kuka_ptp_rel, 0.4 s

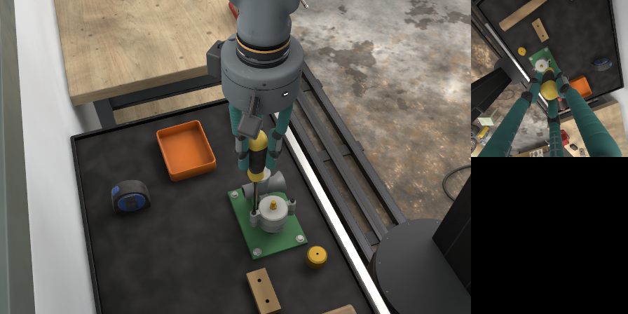R joints -25 29 51 50 -28 93 45, 687 32 1210, 2 -1 -100, 97 24 2, 31. Torso joints 984. Base. Camera 849 457 1775, -18 -60 -78, -95 32 -2

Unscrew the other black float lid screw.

PTP_REL {A1 -3.44, A2 3.78, A3 3.79, A4 -7.95, A5 -3.32, A6 6.33, A7 47.82}
GRIP(0.9)
